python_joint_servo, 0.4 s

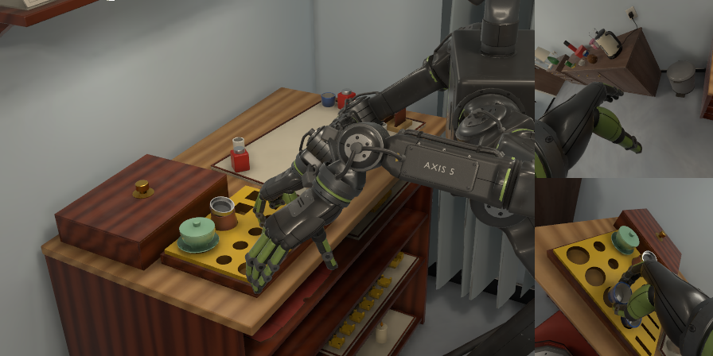R joints 52 12 -73 105 17 -100 76, 451 27 872, 1 -1 -100, 100 -4 1, 37, tips 15 20 124, 24 72 125, 6 72 125, -10 43 55, -22 42 50. L joints 60 113 -47 122 84 -68 41, 341 489 1097, 0 0 -100, -92 -38 0, 96, tips 15 12 123, 21 -106 124, 4 -106 125, -13 -107 122, -28 -104 102. Torso joints 424. Base. Camera 185 1368 1750, 18 -86 -49, -98 -18 -6
right.servo_j([0.908, 0.207, -1.270, 1.840, 0.299, -1.738, 1.331])
right.gripper.move(0.037)
right.move_thumb(0.015, 0.020, 0.124)
right.move_index(0.024, 0.072, 0.125)
right.move_middle(0.006, 0.072, 0.125)
right.move_ring(-0.010, 0.043, 0.055)
right.move_little(-0.022, 0.042, 0.050)
left.servo_j([1.052, 1.965, -0.820, 2.136, 1.467, -1.179, 0.714])
left.gripper.move(0.096)
left.move_thumb(0.015, 0.012, 0.123)
left.move_index(0.021, -0.106, 0.124)
left.move_middle(0.004, -0.106, 0.125)
left.move_ring(-0.013, -0.107, 0.122)
left.move_little(-0.028, -0.104, 0.102)
torso.move(0.424)
base.move(0.000, 0.000, 0.000)

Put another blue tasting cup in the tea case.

right.servo_j([0.886, 0.206, -1.286, 1.818, 0.274, -1.707, 1.338])
right.gripper.move(0.023)
right.move_thumb(0.016, 0.035, 0.121)
right.move_index(0.023, 0.065, 0.123)
right.move_middle(0.006, 0.065, 0.123)
right.move_little(-0.021, 0.042, 0.050)
